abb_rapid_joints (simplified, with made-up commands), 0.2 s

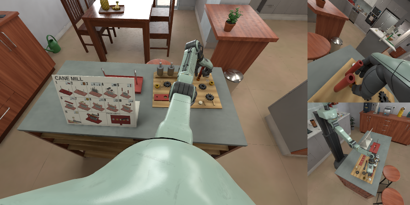R joints 6 59 39 -34 -83 66, 842 -190 67, 0 0 -100, 29 -96 0, 33, tips 19 30 148, 30 82 150, 8 82 150, -14 48 79. Torso joints 608. Base. Head 11 56. Camera 100 13 716, 55 11 -83, 19 -98 0
MoveAbsJ [6.3,59.2,38.6,-33.6,-82.7,66.4], v10, fine, tool0;
g_MoveTo 33.4;
Set_thumb [19.3,29.9,148.3];
Set_index [30.5,82.4,149.5];
Set_middle [8.4,82.4,149.6];
Set_ring [-13.8,48.3,79.3];
Set_torso [608.2];
Set_base [0.0,0.0,0.0];
Set_head [10.9,55.9];

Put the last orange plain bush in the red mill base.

MoveAbsJ [6.4,58.6,38.3,-33.6,-81.9,66.8], v60, fine, tool0;
g_MoveTo 33.1;
Set_thumb [19.5,29.9,148.2];
Set_index [30.4,82.5,149.5];
Set_middle [8.4,82.5,149.6];
Set_ring [-13.8,48.7,78.6];
Set_base [0.2,0.0,0.0];
